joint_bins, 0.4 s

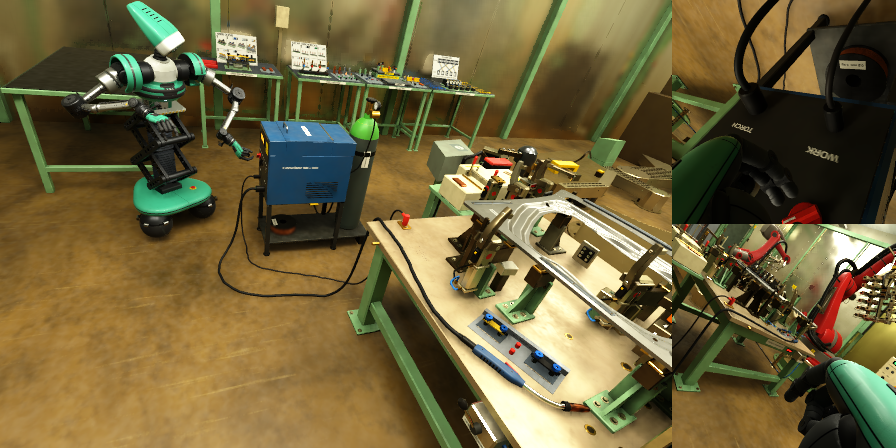R joints 3 62 4 133 33 -44 34, 534 -257 895, 49 11 -87, 85 18 50, 50, tips 15 2 124, 15 91 125, 6 43 75, -10 40 66, -22 39 60. L joints 64 47 -97 100 -1 -80 0, 520 297 653, 39 89 -24, -63 44 64, 21, tips 15 -28 124, 23 -63 125, 6 -64 125, -10 -40 65, -22 -39 59. Torso joints 174. Base. Camera 2134 -1206 1631, -42 72 -55, 80 58 15

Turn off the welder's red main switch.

128 128 128 128 128 128 128 133 128 128 128 128 128 128 128 128 128 128 128 128 128 128 128 128 130 129 123 128 134 127 56 127 129 129 128 126 129 128 127 128 128 128 129 128 128 128 128 128 128 128
